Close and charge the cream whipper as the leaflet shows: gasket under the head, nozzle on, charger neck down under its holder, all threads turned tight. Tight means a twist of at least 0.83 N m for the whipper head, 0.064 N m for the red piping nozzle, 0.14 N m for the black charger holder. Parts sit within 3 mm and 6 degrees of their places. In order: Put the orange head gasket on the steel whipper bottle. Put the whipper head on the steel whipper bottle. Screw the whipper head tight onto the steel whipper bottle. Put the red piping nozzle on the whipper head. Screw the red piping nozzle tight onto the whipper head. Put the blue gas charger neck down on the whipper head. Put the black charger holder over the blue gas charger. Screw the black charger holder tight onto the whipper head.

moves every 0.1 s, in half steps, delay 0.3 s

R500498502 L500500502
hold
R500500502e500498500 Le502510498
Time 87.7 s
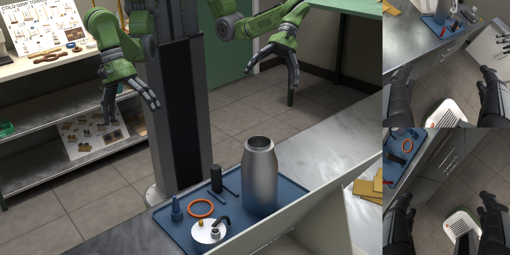C530 R444627498522591465406529517126t518426647i518574647m482574647r482426647e442611584 L546626537458559431410463523126t518574647i518426647m482426647r482574647e525614635

hold
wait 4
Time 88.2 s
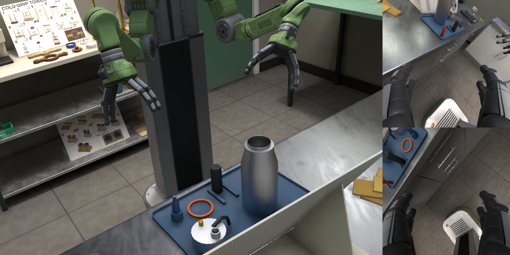C530 R444627498522591465406529517126t518426647i518574647m482574647r482426647e442611584 L546626537458559431410463523126t518574647i518426647m482426647r482574647e525616635

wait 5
B501498500
B505490500
L498498500 B511479500
B517468500
B522458500
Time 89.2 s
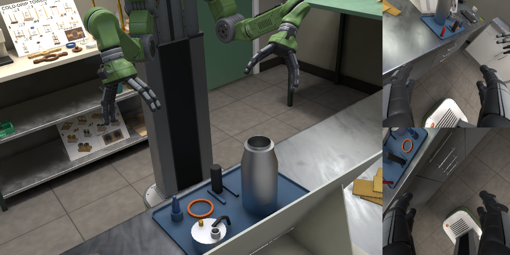C530 R443627498522591465406529517126t518426647i518574647m482574647r482426647e442611583 L546626537458559431410463523126t518574647i518426647m482426647r482574647e524616633

B526450500
B529444500
B531441500
R500498502 B532440501
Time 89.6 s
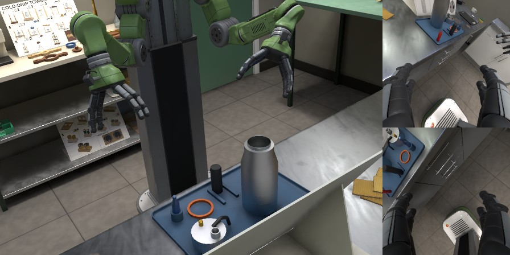C530 R433627482522591465406529517126t518426647i518574647m482574647r482426647e432611568 L536626521458559431410463523126t518574647i518426647m482426647r482574647e514616619

B532441501
B530443500
B527448500
B523455500
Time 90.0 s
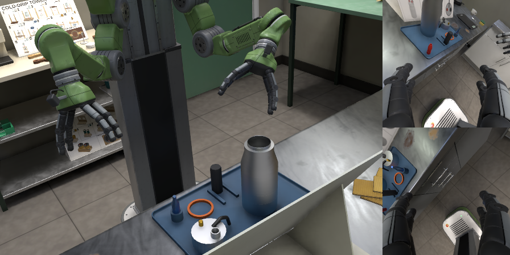C530 R416627456522591465406529517126t518426647i518574647m482574647r482426647e417611545 L519626495458559431410463522126t518574647i518426647m482426647r482574647e499616595

B519464500
B513475500
B507487500
hold
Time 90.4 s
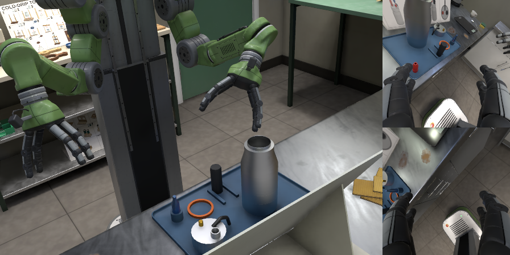C530 R406628440522591465406530517126t518426647i518574647m482574647r482426647e405611527 L508626479458560431410463522126t518574647i518426647m482426647r482574647e487616577

hold
hold
hold
hold
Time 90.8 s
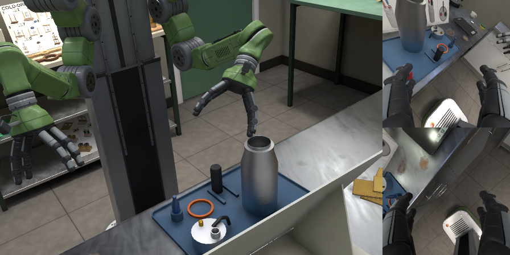C530 R404627438522591465406529517126t518426647i518574647m482574647r482426647e403611524 L507626477458559431410463523126t518574647i518426647m482426647r482574647e485615574

hold
hold
hold
hold
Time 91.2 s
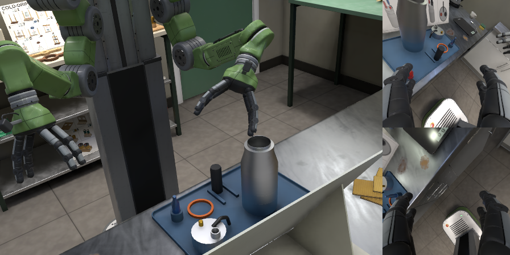C530 R404627438522591465406529517126t518426647i518574647m482574647r482426647e403611524 L507626477458559431410463523126t518574647i518426647m482426647r482574647e485616574

hold
hold
hold
hold
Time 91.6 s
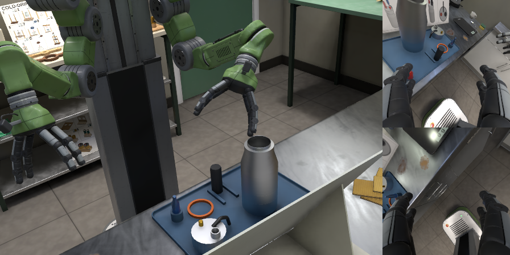C530 R404627438522591465406529517126t518426647i518574647m482574647r482426647e403611524 L507626477458559431410463523126t518574647i518426647m482426647r482574647e485616574

hold
hold
hold
hold
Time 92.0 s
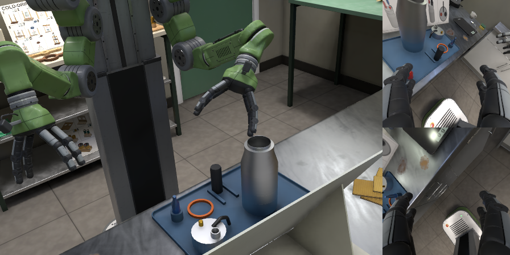C530 R404627438522591465406529517126t518426647i518574647m482574647r482426647e403611524 L507626477458559431410463523126t518574647i518426647m482426647r482574647e485616574

hold
R506498499502500500500t500503500i500498500m500498500r500502500 L503496493498504500500t500497500i500503500m500503500r500497500
R514498497504502499500t500508500i500492500m500492500r500508500 L507494484496508499500t500492500i500509500m500509500r500491500
R524496497506502501500t500512500i500488500m500488500r500512500 L517494472490516500500t500488500i500512500m500512500r500488500
R532496498508502500500t500510500i500489500m500489500r500511500 L527494460486522501500i500508500m500508500r500492500
R542494498510502500500t500508500i500489500m500489500r500511500 L540496447480528500500t500494501i500510502m500510502r500490502
R553492498514504499500t500506500i500489500m500489500r500511500 L550500441473532499500t500504500i500501500m500501500r500499500
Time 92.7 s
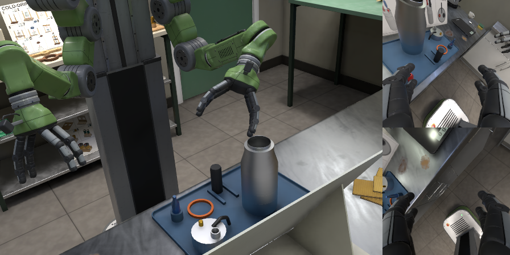C530 R407627437522592467406529519116t518434647i518566647m482566647r482434647e403610522 L508625474454557432411464529116t518566647i518434647m482434647r482566647e489616570

R563492498516504501500t500505500i500489500m500489500r500511500 L557502440467532500500t500501499i500501499m500501499r500499499
R573492496516504501500t500505500i500489500m500489500r500511500e506468468 L561502439465528501500t500499499e545498459
R576494495516504501500t500507500i500489497m500489497r500511497e510464469 L564498444462524502500t500494501i500506501m500506501r500494501e575490436
R579494497516504501500t500508499i500489492m500489492r500511492e513464465 L565494448460522502500t500483502i500523501m500523501r500477501e577484438
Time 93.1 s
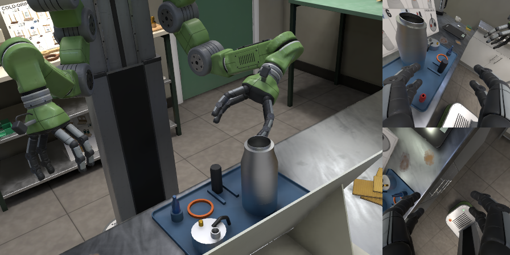C530 R417626437520595476406526523093t518444647i518553647m482553647r482448647e403607518 L517625462439545435421471554108t518564647i518440647m482440647r482560647e503615556

R579496499516504501500t500509500i500488487m500488487r500512487 L564492455461516500500t500499500i500499500m500499500r500501500e571478445
R579496497516506501500t500509496i500489486m500489486r500511486 L559496460463510499500e560474455
R579498497516506501500t500509493i500489491m500489491r500511491 L545510469469506500500e548478464
R578498495516504501500t500509490i500490496m500490496r500510496 L528530476478502500500
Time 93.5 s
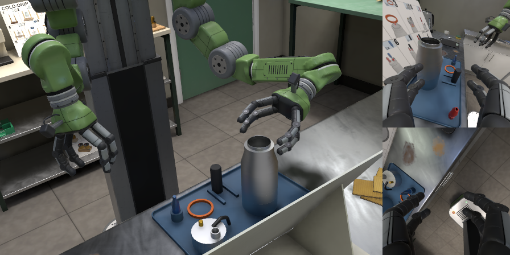C530 R434625436518597487407521529069t518453646i518537640m482537640r482463640e406600510 L530624451428526436431487572083t518552648i518453648m482453648r482547648e519611543

R578498495516504499500t500511487i500490499m500490499r500510499 L511552484488500500500
R577498497516504499500t500510491i500488500m500488500r500512500 L500566490494500499500
R577498497516504499500t500508495i500495500m500495500r500505500e538470456 L493568493
R576500495516504501500t500506499i500495500m500495500r500505500e540464457 L491558496
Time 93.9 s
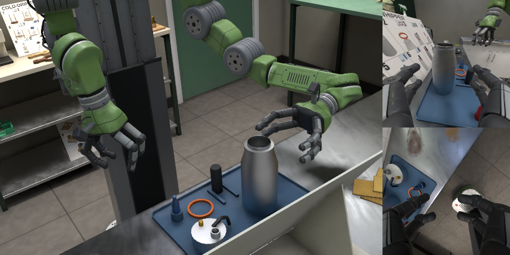C530 R450625435516599499408516535043t518465636i518525631m482525631r482475631e412596500 L537629445425514435434499575104t518560647i518440647m482440647r482560647e527608537

R576502495515504501500t500505500i500497500m500497500r500503500e542466457 L491542498
R575506495514504499500t500505500e543472459 L494526499
R573512496514504499500t500507500e543478459 L496512501
R569516497514506499500t500507500
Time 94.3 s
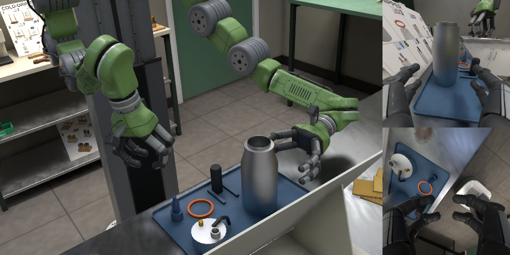C530 R467626434515598510408510539027t518475631i518518631m482518631r482482631e420589491 L536641444425513435434500575104t518560647i518440647m482440647r482560647e529607534

R564522495512504500500t500506500
R558524495510504500500t500501498i500497498m500497498r500503498
R552528496510504500500t500502500i500500499m500500499r500500499
R542530498508504498500t500501500
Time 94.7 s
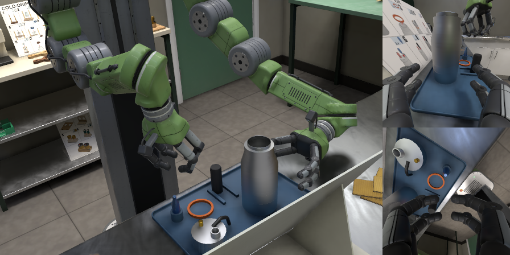C530 R481629434514597520410504543018t518482631i518516631m482516631r482484631e430585483 L536643443425514435434500575104t518560647i518440647m482440647r482560647e529607533

R532528498506502499500i500501501m500501501r500499501
R520524498
R512520500502502498500
R506516501
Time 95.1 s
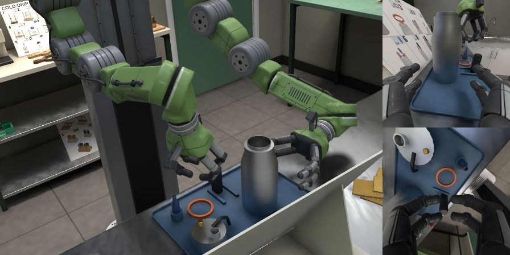C530 R491635433513595527410500545016t518484631i518516630m482516630r482484630e436586478 L536643443425514435434500575104t518560647i518440647m482440647r482560647e529607534

R502512500
R500508500
R498504500
R496500503500500500500
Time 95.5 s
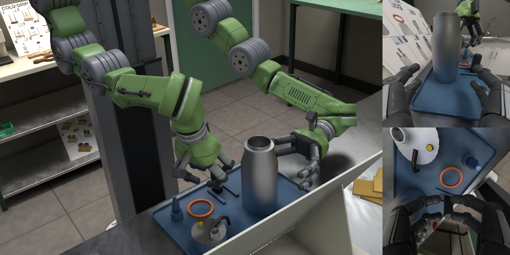C530 R493639433514595528411500545016t518484631i518516631m482516631r482484631e438588477 L536643443425514435434500575104t518560647i518440647m482440647r482560647e529607533

R496500503
hold
R498498500
hold
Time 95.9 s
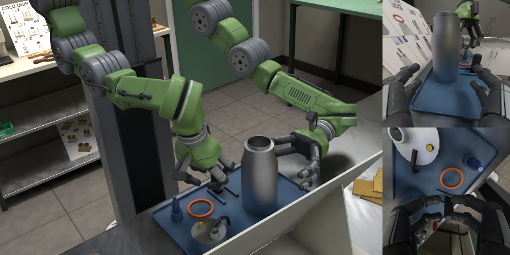C530 R493640433514595528411500545016t518484631i518516631m482516631r482484631e438588477 L536643443425514435434500575104t518560647i518440647m482440647r482560647e529607533

L496496503
hold
hold
hold
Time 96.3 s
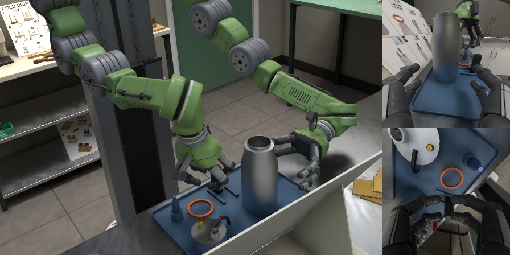C530 R494639433514595528411500545016t518484631i518516631m482516631r482484631e438588477 L536643443425514435434500575104t518560647i518440647m482440647r482560647e529607534

R500504500
R502512500
R506522499
R509532496
R509540496
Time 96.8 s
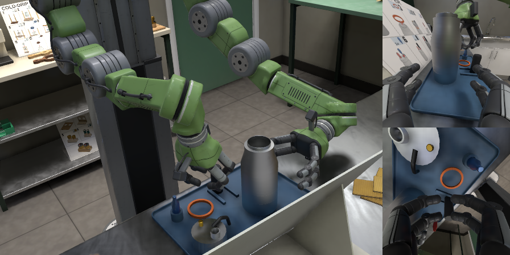C530 R494641432514595528411500545016t518484631i518516631m482516631r482484631e438588476 L536643444425514435434500575104t518560647i518440647m482440647r482560647e529607534

R505542497
R502542500
R498540500
R498534502
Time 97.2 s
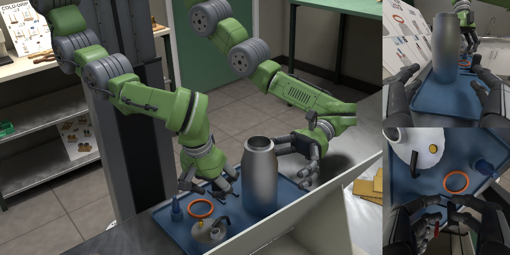C530 R496648431514595528411499545016t518484631i518516631m482516631r482484631e440591475 L536643443425514435434500575104t518560647i518440647m482440647r482560647e529607534

R496526503498502498500t500503500i500497500m500497500r500503500
R498514502t500505500i500495500m500495500r500505500
R496508501t500505500i500495500m500495500r500505500
R498502500500500500500t500504500i500495500m500495500r500505500
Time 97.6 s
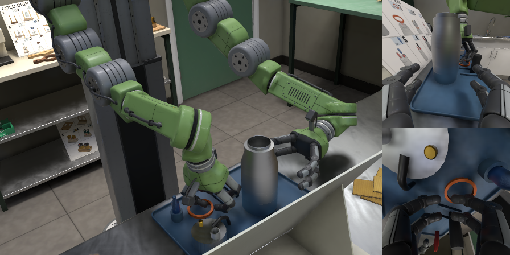C530 R496655431514595528411500545016t518484631i518516631m482516631r482484631e440594475 L536643444425514435434500575104t518560647i518440647m482440647r482560647e529607534

Rt500504500i500495500m500495500r500505500
Ri500495500m500495500r500505500
Rt500504500i500495500m500495500r500505500
Rt500502498i500495497m500496497r500504497
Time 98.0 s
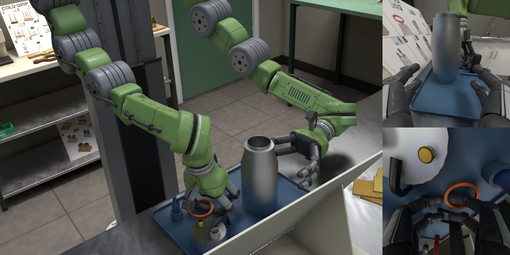C530 R496657431514595527411500546004t518490631i518510631m482510631r482490631e439594475 L536643444425514435434500575104t518560647i518440647m482440647r482560647e529607534

Rt500507494i500487491m500488491r500512491
Rt500512489i500479483m500481484r500519484 L496496501
R498496502t500510493i500483488m500485489r500515489 L493498495
R498490502t500506496i500489493m500490494r500510494 L486500491
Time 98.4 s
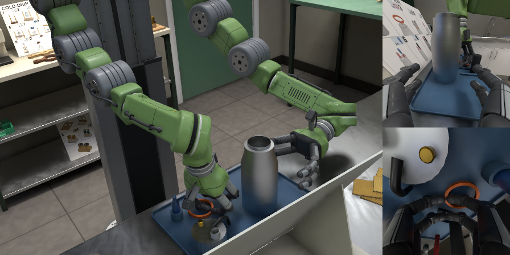C530 R496657431514595527411500546000t518492630i518508631m482506630r482494630e439594475 L536643444425514435434500575104t518560647i518440647m482440647r482560647e529607534

R498482500i500490494m500491495r500509495 L474502481500498500500
R496474501500502500500t500505496i500490493 L466504470
R496462501498506500500 L458506465
R496450503498510502500 L454506462
